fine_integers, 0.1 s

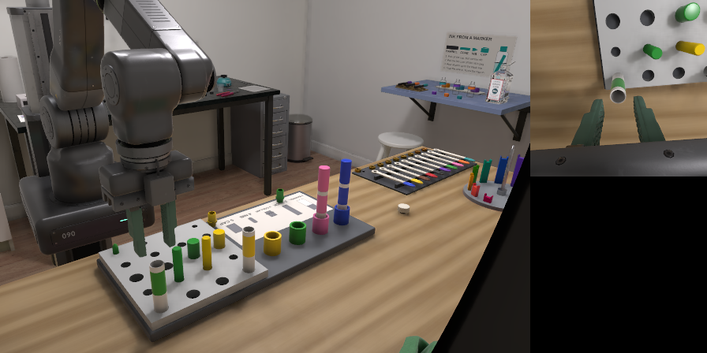R 560 -10 151, 0 0 -100, -6 100 0, 33. Camera 1061 -174 464, -75 53 -39, 57 82 1
55956,-966,15134,919,-31368,-4,3308

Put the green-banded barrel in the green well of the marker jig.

55955,-1187,11644,911,-31401,56,3308
